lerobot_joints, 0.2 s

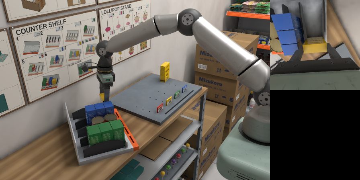R joints 4 53 32 69 -24 60 -31, 684 166 132, 6 8 -99, 85 -52 1, 74. Torso joints 579. Base. Camera -77 885 688, 56 -69 -45, -79 -61 -3
{"j1.pos": 3.8, "j2.pos": 53.0, "j3.pos": 31.8, "j4.pos": 68.7, "j5.pos": -24.5, "j6.pos": 60.4, "j7.pos": -31.0, "grip.pos": 67, "t1.pos": 578.7, "forward.pos": 0.0, "left.pos": 0.0, "turn_left.pos": 0.0}

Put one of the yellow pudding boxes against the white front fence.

{"j1.pos": 3.9, "j2.pos": 53.3, "j3.pos": 31.6, "j4.pos": 69.3, "j5.pos": -24.6, "j6.pos": 59.5, "j7.pos": -30.9, "grip.pos": 62, "t1.pos": 578.7, "forward.pos": 0.0, "left.pos": 0.0, "turn_left.pos": 0.0}
